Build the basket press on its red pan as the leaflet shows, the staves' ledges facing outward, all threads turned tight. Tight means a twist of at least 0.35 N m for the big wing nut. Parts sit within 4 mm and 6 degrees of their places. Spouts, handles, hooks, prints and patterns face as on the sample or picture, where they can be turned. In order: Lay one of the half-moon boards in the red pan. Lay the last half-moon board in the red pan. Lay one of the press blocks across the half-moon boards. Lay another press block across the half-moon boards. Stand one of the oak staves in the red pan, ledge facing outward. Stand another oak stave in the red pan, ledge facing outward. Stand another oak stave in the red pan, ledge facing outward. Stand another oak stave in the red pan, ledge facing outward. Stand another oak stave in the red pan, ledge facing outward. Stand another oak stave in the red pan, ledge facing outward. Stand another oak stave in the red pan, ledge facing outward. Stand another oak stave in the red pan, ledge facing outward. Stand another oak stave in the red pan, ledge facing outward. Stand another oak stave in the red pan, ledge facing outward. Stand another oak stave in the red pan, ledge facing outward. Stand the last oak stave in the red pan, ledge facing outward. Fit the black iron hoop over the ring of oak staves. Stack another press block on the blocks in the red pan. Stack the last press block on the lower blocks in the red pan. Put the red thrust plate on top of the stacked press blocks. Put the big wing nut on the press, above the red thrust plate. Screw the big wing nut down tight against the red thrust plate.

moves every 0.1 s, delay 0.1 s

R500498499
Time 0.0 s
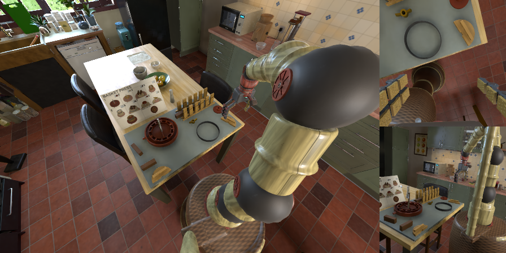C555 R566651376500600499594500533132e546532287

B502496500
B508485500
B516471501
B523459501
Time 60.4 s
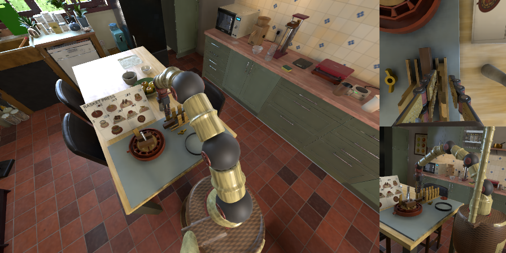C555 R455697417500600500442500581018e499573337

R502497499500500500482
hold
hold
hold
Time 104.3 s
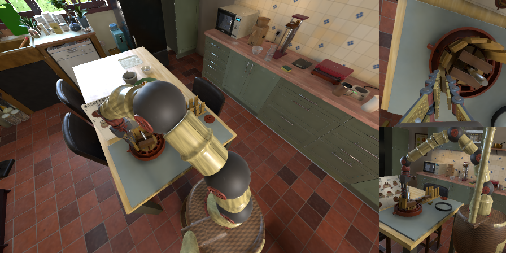C555 R412681345501600500558500581009e486553298

R502501499
R502505498500501500500
R502509498
R502509499
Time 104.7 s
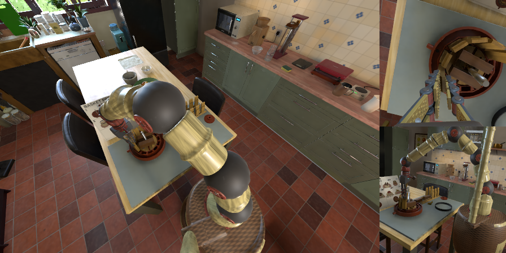C555 R412683345501600500559500581009e485554298

R502509499
R502509499
R502509499
R501507499
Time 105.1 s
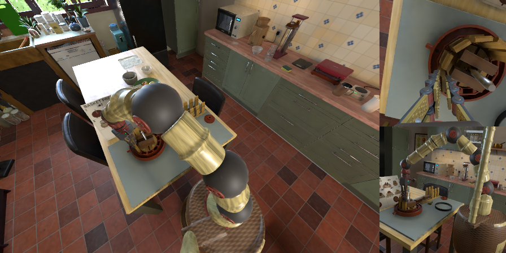C555 R413688345501600500559500581009e484555299

R501503499
hold
hold
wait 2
R502498499
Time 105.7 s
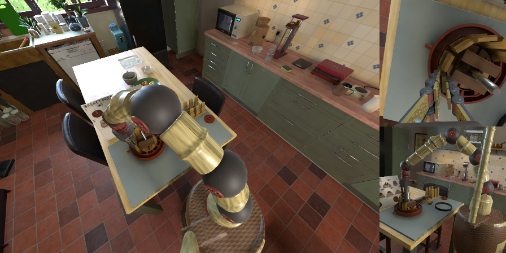C555 R413689345501600500559500581009e484556299

hold
hold
R502498499500500500510
hold
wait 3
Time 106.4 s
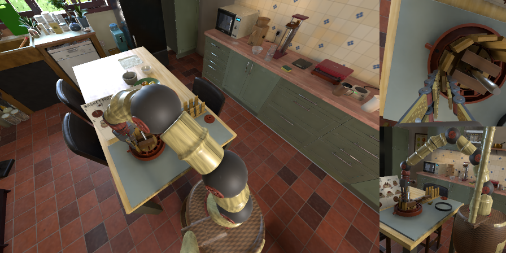C555 R413689345501600500559500581018e484556299

hold
R501494499
R501487499
R503476501
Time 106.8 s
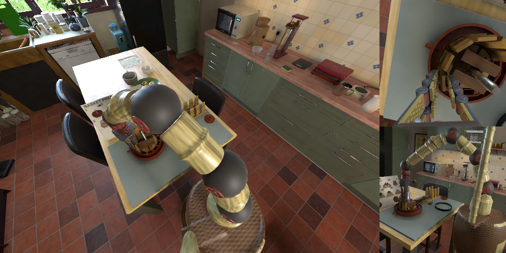C555 R413687344501600500559500581019e485555299

R506465503500498500500
R514461510500495500511
R525465520500491500500
R536475530500487500500
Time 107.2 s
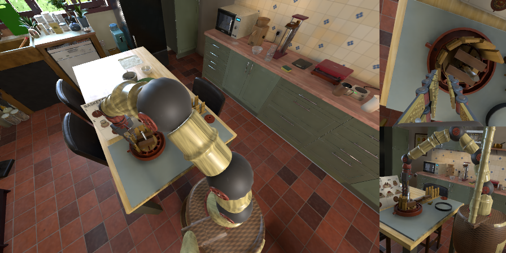C555 R418674349500600500553500585019e492549298

R541483535500485500500
R542490536500484500500
R542495535500483499500
R543498535501483499500
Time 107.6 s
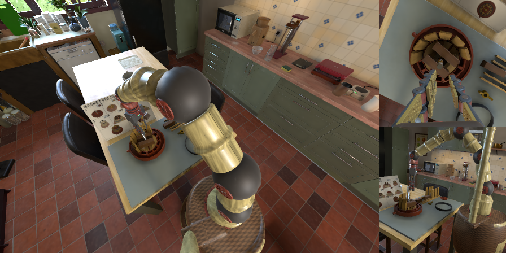C555 R434669364500600499532501595030e500546301

R543499535501484499500
R544500535501484500500
R544502536501484500500
R544503536501484499500
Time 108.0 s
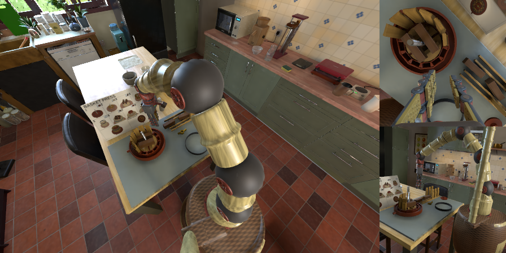C555 R451670379499600499509501600030e507546307

R543503536501484499500
R542502535501483499500
R543502535501483499500
R543503535501484500500
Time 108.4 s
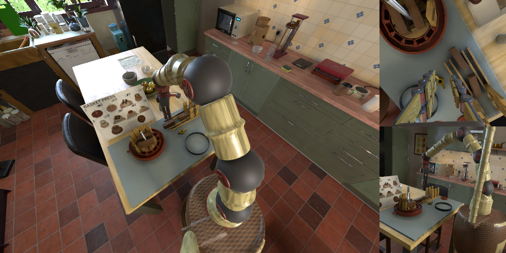C555 R468672394500600499485501599030e512549314

R543504535500484500500
R543504536501484499500
R543506536501484499500
R542507535501484500500
